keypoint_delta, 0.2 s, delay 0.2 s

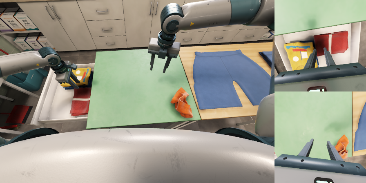R 115 469 377, 0 100 0, 97 0 -26, 60. L -415 634 372, 0 100 0, 7 0 -100, 32. Base. Head 0 63. Camera 1467, 0 89 45, 100 0 0

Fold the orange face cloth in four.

R507500501502498496491500501 L499491501504500482501499518
